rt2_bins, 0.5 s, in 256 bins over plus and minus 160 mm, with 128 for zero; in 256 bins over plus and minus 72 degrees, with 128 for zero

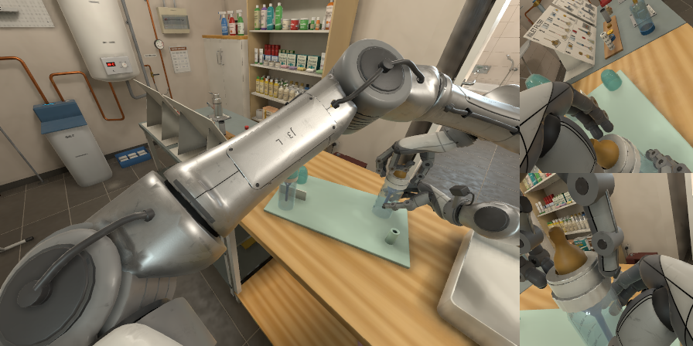R 723 62 79, -13 80 -58, 99 17 2, 47, tips 13 18 134, 25 82 135, 7 83 135, -11 80 131. L 724 65 165, 0 0 -100, 17 -99 0, 58, tips 12 -13 134, 25 -88 136, 7 -88 135, -11 -44 71. Base. Camera 123 57 500, 61 54 -58, 66 -75 0

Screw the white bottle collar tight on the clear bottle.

0 128 128 128 128 128 128 175 128 128 128 128 128 128 128 128 128 128 128 128 128 128 127 128 128 128 112 128 128 128 128 128 128 128 128 128 128 128 128 128 128 128
